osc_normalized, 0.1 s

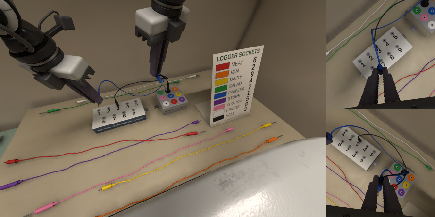R 477 -119 1098, 25 11 -96, 48 -87 2, 12. L 479 98 1030, 23 -13 -96, -53 -85 -1, 11. Base. Camera 146 -29 1302, 61 -22 -76, -34 -94 0

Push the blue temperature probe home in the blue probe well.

[0.052, -0.037, -0.002, 0.044, -0.119, -0.165, 0.99, 0.031, -0.044, -0.005, -0.047, -0.121, 0.149, 1.00, 0.000, 0.000, 0.000]
